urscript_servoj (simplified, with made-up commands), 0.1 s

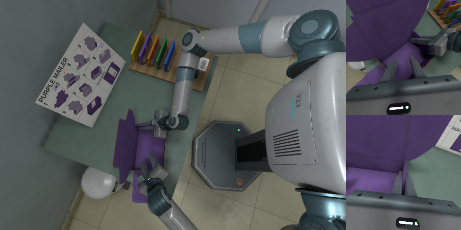R joints 48 24 -97 102 -1 -78 -84, 602 -66 31, 71 0 -70, 0 -100 0, 9. L joints 18 34 -37 113 50 -64 10, 550 98 104, 33 -57 -75, -60 -74 29, 44. Torso joints 888. Base. Camera 423 118 1055, 2 -24 -97, -100 -7 -1
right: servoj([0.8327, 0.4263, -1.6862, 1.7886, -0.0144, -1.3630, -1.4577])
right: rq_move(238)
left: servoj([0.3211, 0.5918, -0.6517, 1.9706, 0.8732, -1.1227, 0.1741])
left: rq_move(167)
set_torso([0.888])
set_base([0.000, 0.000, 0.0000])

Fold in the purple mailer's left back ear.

right: servoj([0.8315, 0.4259, -1.6884, 1.7878, -0.0239, -1.3645, -1.4556])
right: rq_move(255)
left: servoj([0.3096, 0.5512, -0.5970, 1.9897, 0.8952, -1.1756, 0.3569])
set_base([0.000, 0.000, 0.0003])
